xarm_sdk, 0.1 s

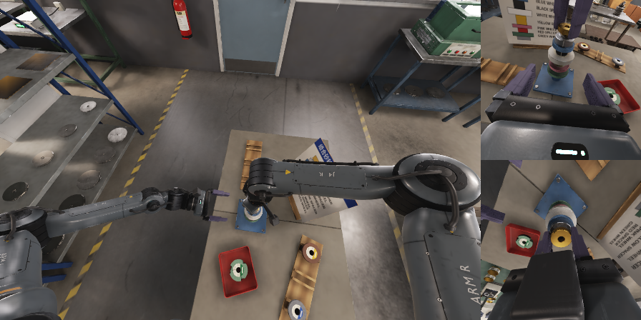R 385 -14 208, 0 0 -100, 81 -59 0, 39. L 368 105 170, 12 -93 -34, -99 -13 0, 94. Base. Camera 225 13 858, 48 9 -87, 19 -98 0
right.set_servo_cartesian([384.7, -14.3, 207.6, 179.9, -0.2, 54.2])
right.set_gripper_position(352)
left.set_servo_cartesian([368.3, 105.4, 169.5, -180.0, -70.1, -82.6])
left.set_gripper_position(847)
base.move(0.0, 0.0, 0.0)

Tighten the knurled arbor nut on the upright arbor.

right.set_servo_cartesian([384.9, -15.3, 207.6, 179.9, -0.2, 40.2])
right.set_gripper_position(262)
left.set_servo_cartesian([368.6, 105.2, 169.8, -179.9, -70.1, -82.6])
